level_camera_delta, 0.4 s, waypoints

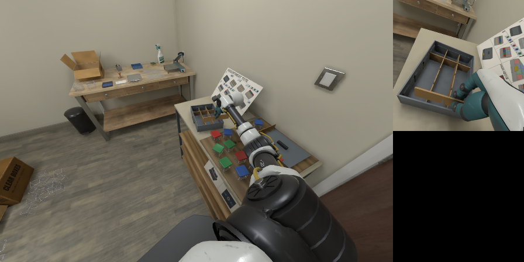R 136 546 707, -24 97 -3, -6 2 100, 0, tips 15 38 124, 24 50 126, 6 54 125, -10 43 56, -22 42 50. Base. Head -40 43. Camera 661, 0 69 72, 100 -1 0

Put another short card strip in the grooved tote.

R500500500t503513496i500499499m500495498r500500500l501499500 B562534487
